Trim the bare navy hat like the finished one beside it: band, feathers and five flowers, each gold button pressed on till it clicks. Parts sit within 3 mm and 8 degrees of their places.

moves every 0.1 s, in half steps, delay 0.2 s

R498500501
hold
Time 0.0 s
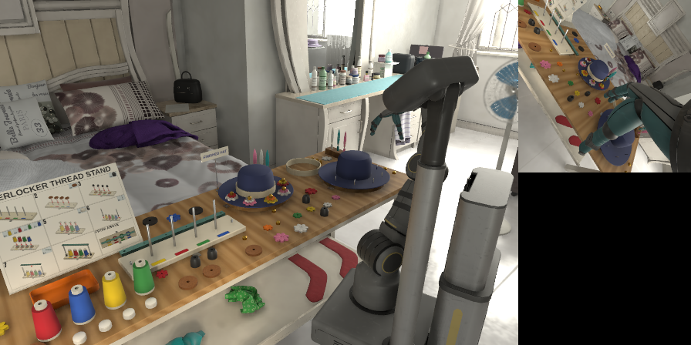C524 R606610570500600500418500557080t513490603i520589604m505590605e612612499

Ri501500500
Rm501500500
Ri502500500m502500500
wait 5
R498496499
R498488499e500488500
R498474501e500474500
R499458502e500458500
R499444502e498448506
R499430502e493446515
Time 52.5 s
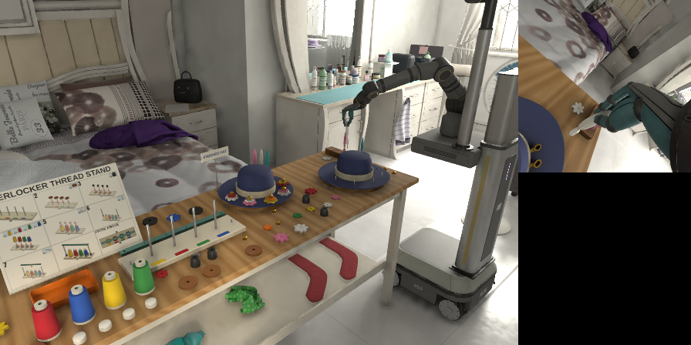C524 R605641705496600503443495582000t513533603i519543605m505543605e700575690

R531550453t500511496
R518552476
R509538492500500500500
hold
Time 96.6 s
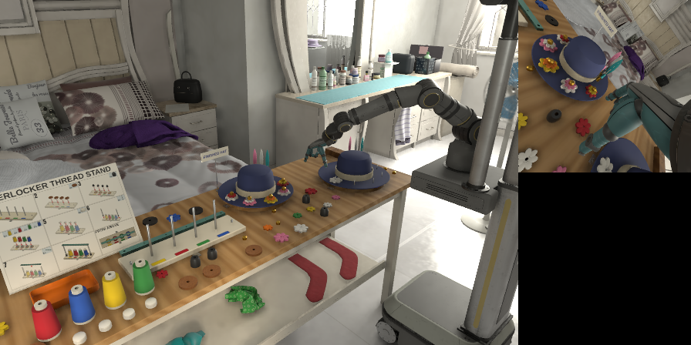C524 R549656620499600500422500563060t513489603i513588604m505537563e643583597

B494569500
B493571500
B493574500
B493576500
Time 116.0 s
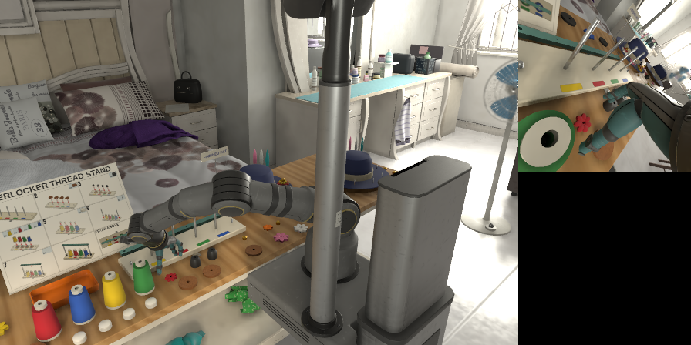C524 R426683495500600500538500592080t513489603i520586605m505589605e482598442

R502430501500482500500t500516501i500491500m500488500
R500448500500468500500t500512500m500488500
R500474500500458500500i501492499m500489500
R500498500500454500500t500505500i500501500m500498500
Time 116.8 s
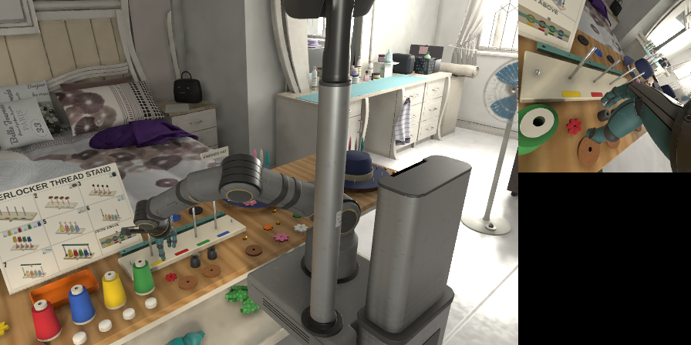C524 R426673495500600500510500599050t513511604i520574606m505573605e488587440

R500548500500462500500
R502556501500474500500
R501552502500484500500
R501536502
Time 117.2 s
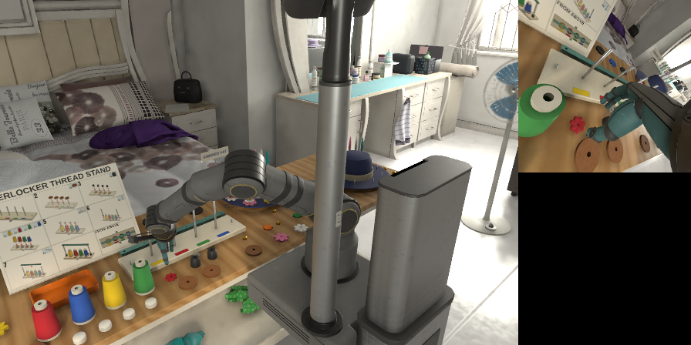C524 R426679495500600500485500599050t513509604i520571606m505571605e488587439

hold
R502508501
hold
hold
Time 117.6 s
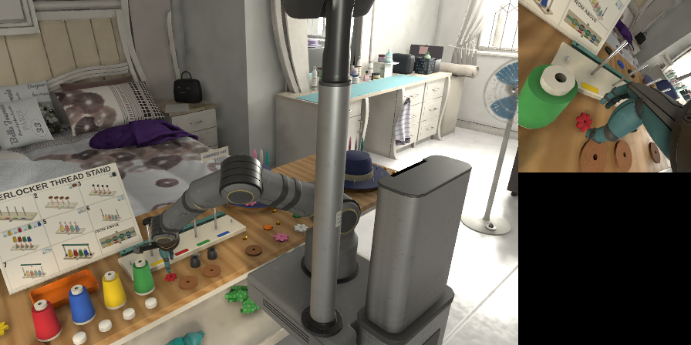C524 R426684495500600501482500598050t513508604i520571606m505571605e487589439

hold
R499514502
R499530502
R499548502
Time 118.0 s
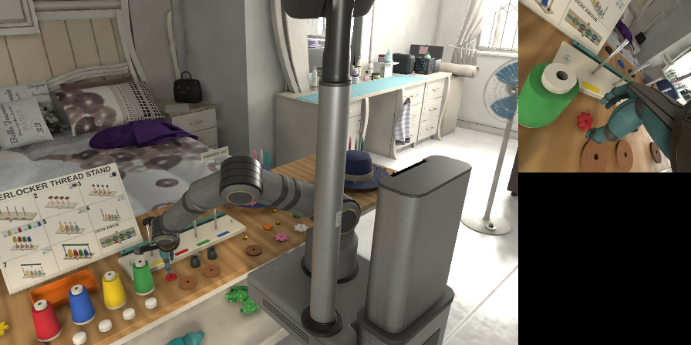C524 R426684495500600501482500598050t513508604i520571606m505571605e487589439

R499554502
R501550502499500502500
R501540502
R502526501
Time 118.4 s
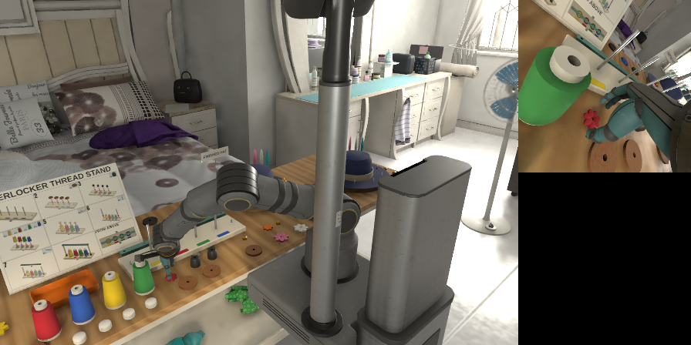C524 R426692495500600501482500598050t513508604i520571606m505571605e484594439

hold
hold
hold
Rt500503500i500498500m500497500
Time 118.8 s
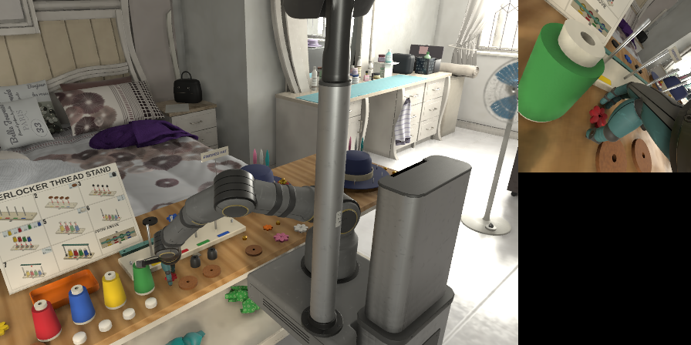C524 R426695495500600500482500598050t513508604i520570606m505571605e483596438

Rt500508500i500492500m500492500
Rt500512500i500489500m500488500
R501500502t500512500i500488500m500488500
Rt500511500i500494500m500493500
Rt500499500m500499500
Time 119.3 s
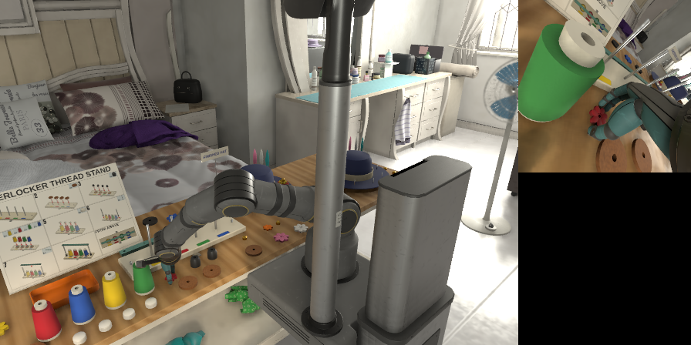C524 R426695495499600500482500598033t513515605i520561606m505561605e483596438

Rt500505499i500497499m500498499
Rt501511497i499494498m500495498
Rt501515497i499493498m500494498
hold
Rt501515497i499492498m500493498
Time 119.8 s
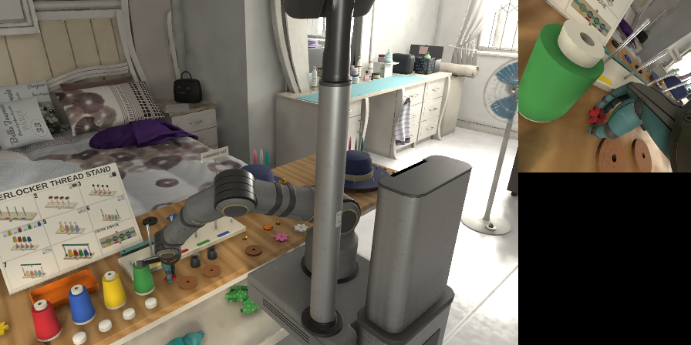C524 R426695495500600500482500598031t513516604i520560605m505560605e483596439

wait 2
R499482502
R499460502
R499432502
R502416501
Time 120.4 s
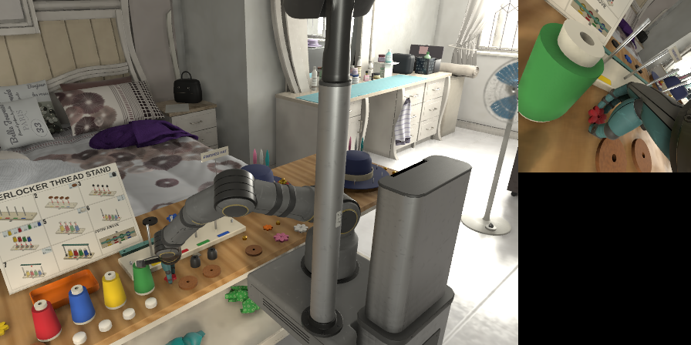C524 R426694495500600500482500598030t513516604i520559605m505559605e484595439

R502420501
R501434502
R501458502
hold
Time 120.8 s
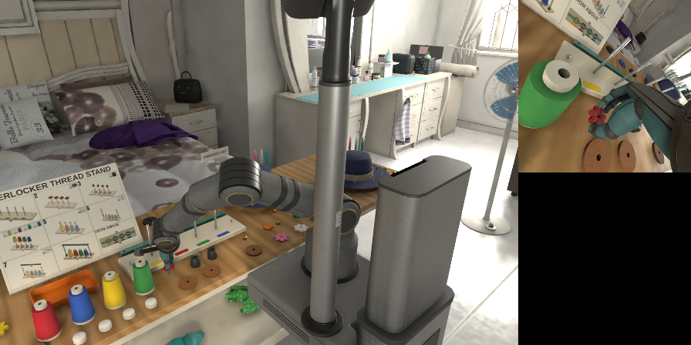C524 R426682495499600500482500598030t513516604i520559605m505559605e488587439

hold
hold
hold
hold
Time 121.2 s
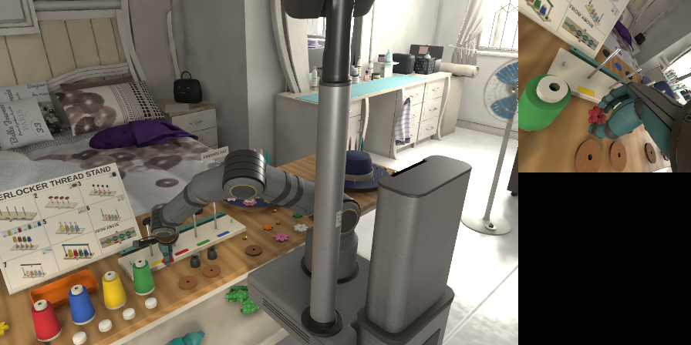C524 R426679495500600500482500598030t513516604i520559605m505559605e489586439

B501495500
B502486500
B503475501
B504465501
B505456501
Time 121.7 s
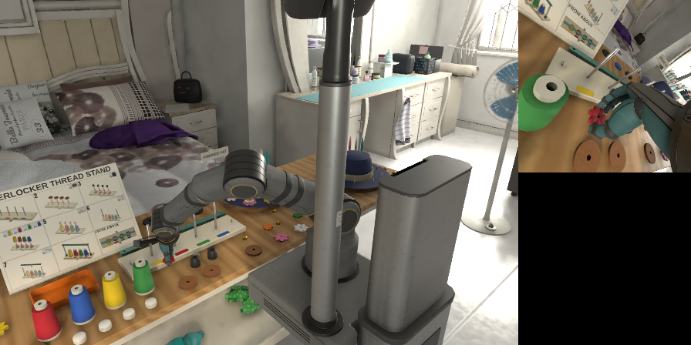C524 R428679497500600500482500598030t513516604i520559605m505559605e492586443

B507448501
B508440501
B509434502
B509430502
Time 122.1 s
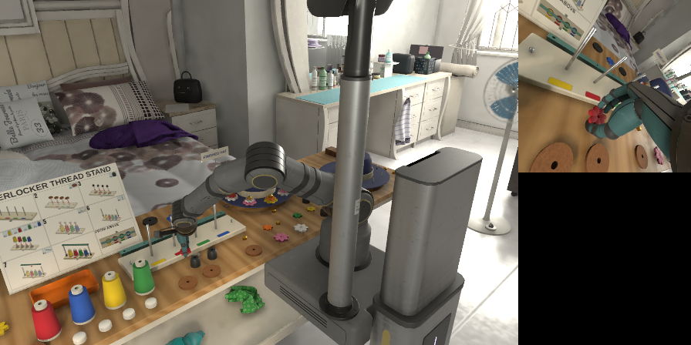C524 R441679510500600500482500598030t513516604i520559605m505559605e507586457

R502498501 B509428502
B509427501
B509427501
B509429502
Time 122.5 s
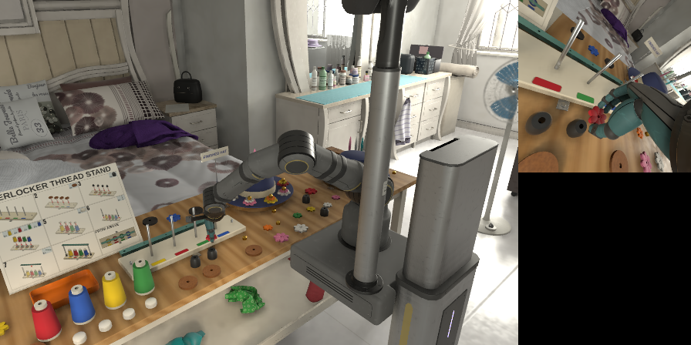C524 R460679530500600500481500598030t513516604i520559605m505559605e527586478

B508433502
B508439502
B507445501
B506453501
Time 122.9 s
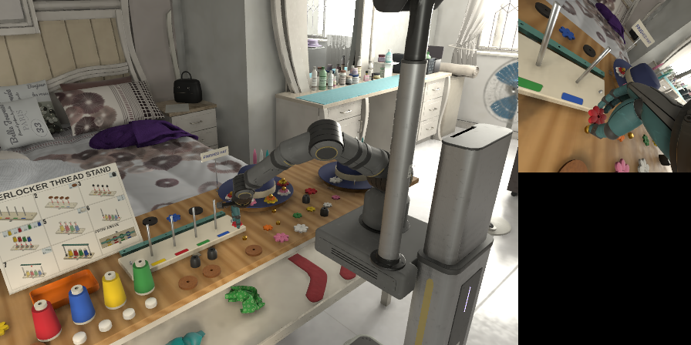C524 R480679550500600500481500598030t513516604i520559605m505559605e546586497

B505461501
B504471501
R498500499 B502482500
B501492500
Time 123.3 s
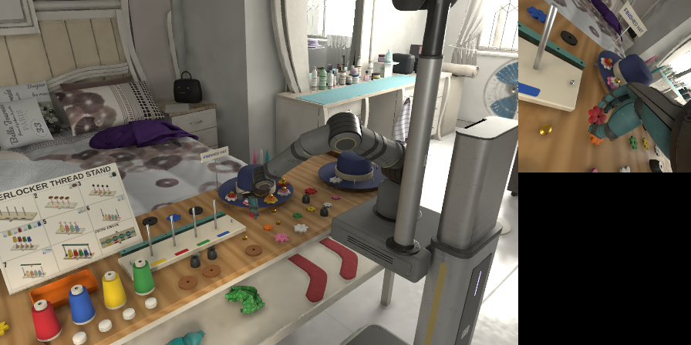C524 R492679563499600500481500598030t513516604i520559605m505559605e557586509

hold
hold
hold
hold
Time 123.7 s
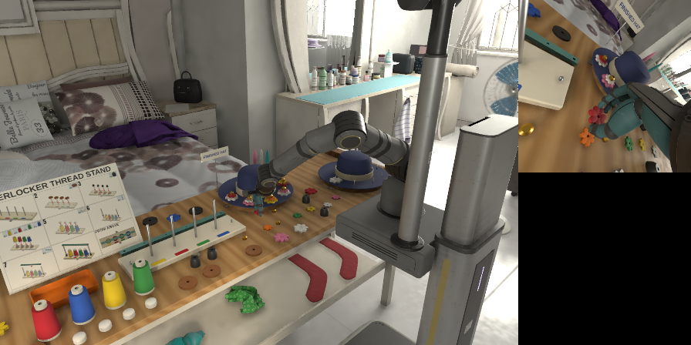C524 R494679565500600500480500598030t513516604i520559605m505559605e559586511

R518496518500496500500
R535494536500492500500
R561490560500484500500
R580490580500480500500
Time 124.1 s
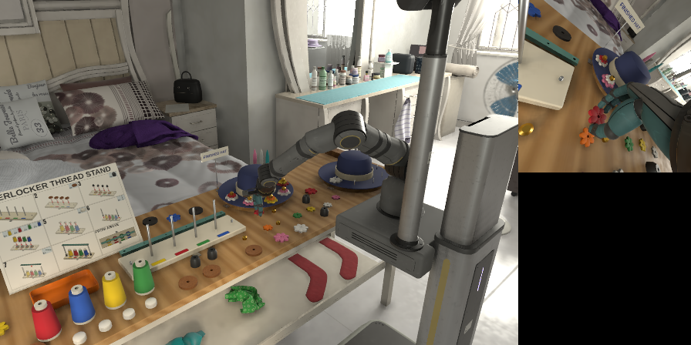C524 R496678567500600500479500598030t513516604i520559605m505559605e559584511

R595488593500476500500
R603486602500474500500
R608486605500472500500
R610486606498472499500
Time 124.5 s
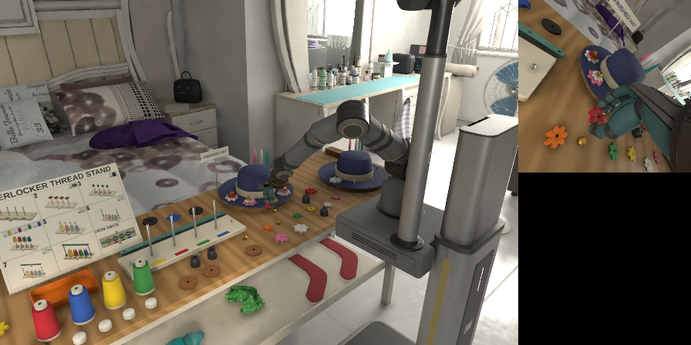C524 R509677580499600501468499595030t513516604i520559605m505559605e563577517

R610486606498472499500
R610484606500474500500
R608484605500474500500
R608484605500472500500
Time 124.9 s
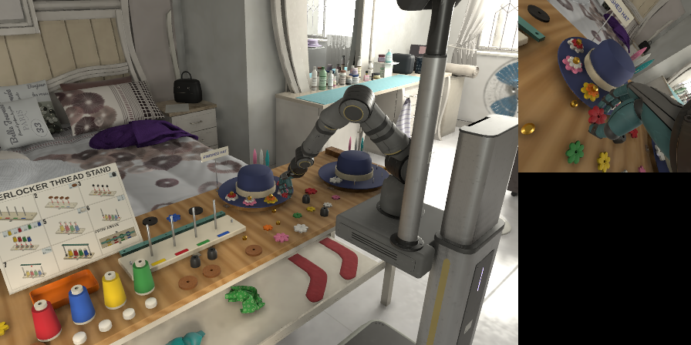C524 R525675596500600500454500589030t513516604i520559605m505559605e569569531

R608484607500472500500e585472619
R609484610500472500500e592482611
R609482610500472500500e586492597
R611484610500474500500
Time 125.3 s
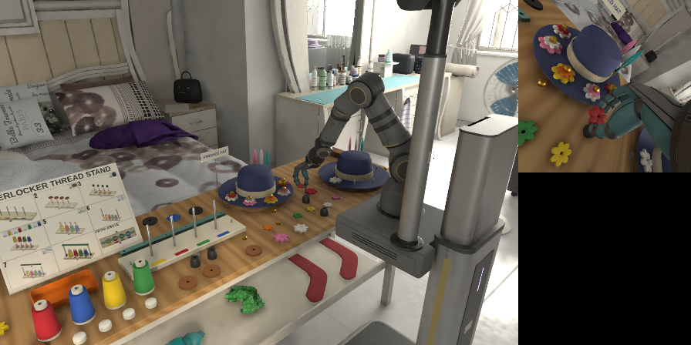C524 R542672613500600500441500581030t513516604i520559605m505559605e581565549

R613484609500472500500t500515497i500493499
R614486607500472500500
R614486607500472500500
R613488605501472498500
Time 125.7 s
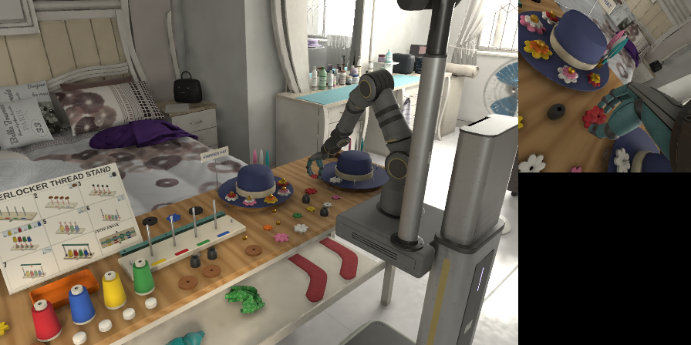C524 R558670630499600500430499571030t512516604i521559605m505559605e590566561

R608494599499474498500
R598502590499476498500
R575516570500482500500
R552526549500488500500
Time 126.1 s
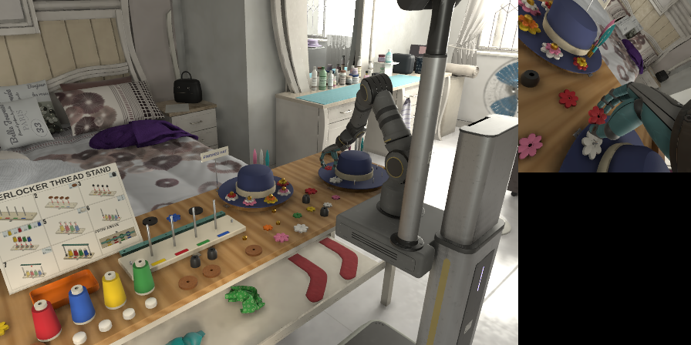C524 R574668645500600500420500561030t512516604i521559606m505559605e593572572

R527524527
Rt502515497
hold
hold
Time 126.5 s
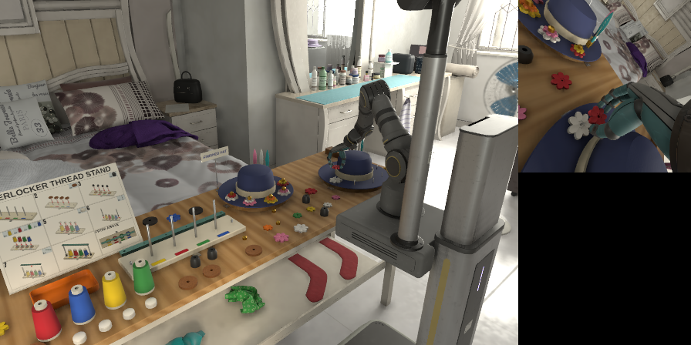C524 R581672651500600500417500556030t512516604i521559606m505559605e595578578

hold
R500500500
hold
hold
R498500499
hold
Rt503515497i498493498
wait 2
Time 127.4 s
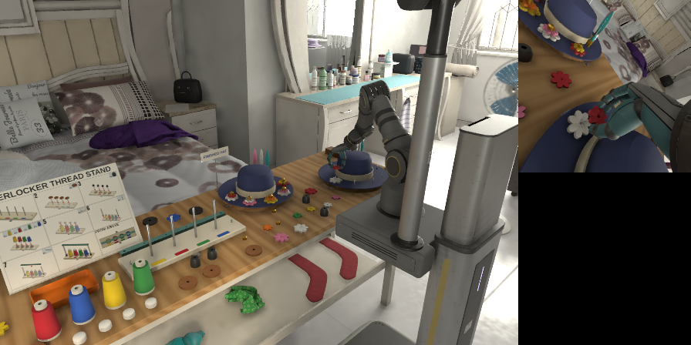C524 R581672651500600500417500556030t512516604i521559606m505559605e595578578

R500512500500502500500
R500524500500504500500
R500536500
R500538500500504500500
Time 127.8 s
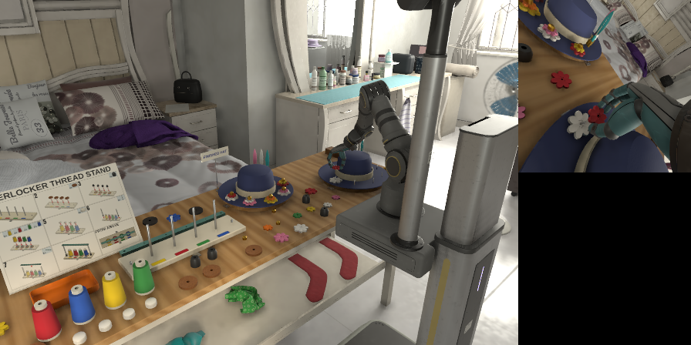C524 R581673651500600500418500557030t514516604i520559605m505559605e595578579

R502534501
R502528501
R500518500
hold
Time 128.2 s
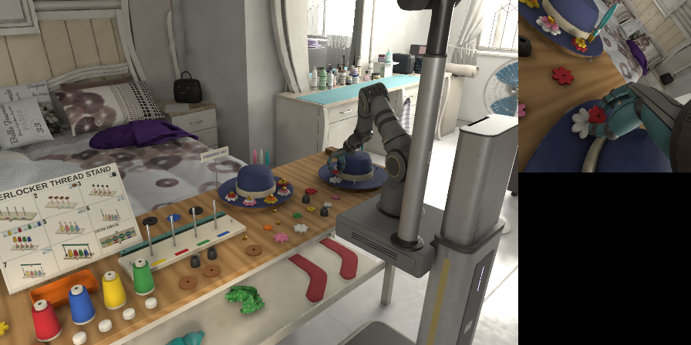C524 R581679651500600500419500558030t514516604i520559605m505559605e595581581

hold
Rt500515497
hold
hold
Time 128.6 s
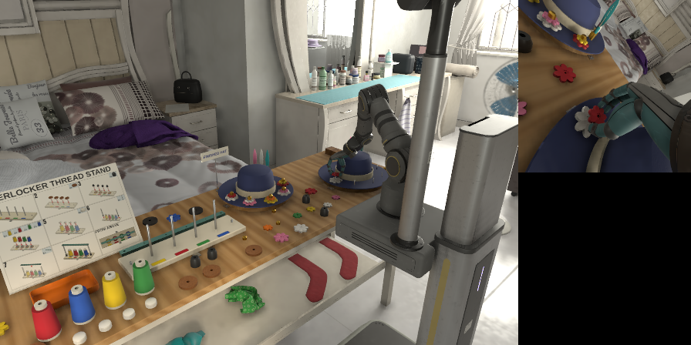C524 R581680651500600500419500558030t514516604i520559605m505559605e594581581

hold
R502500501
R502504501
R502508501
R500512500
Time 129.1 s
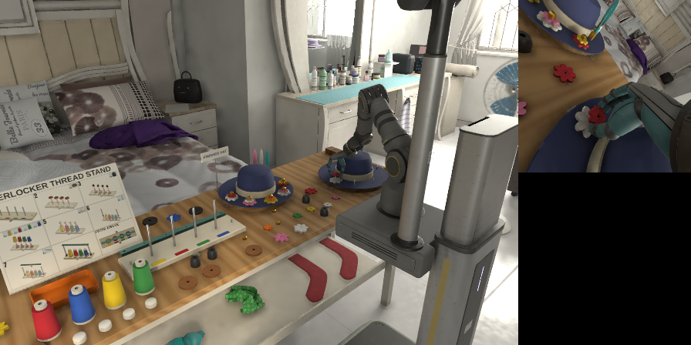C524 R581680651500600500419500558030t513516604i520559605m505559605e595581581

R500514500
R500516500
R500516500
R500516500
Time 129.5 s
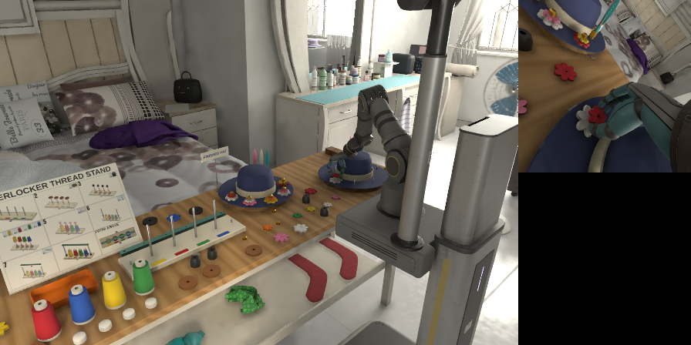C524 R581682651500600500419500558030t513516604i520559605m505559605e595582582

R500516500
R500512500
R500508500
hold
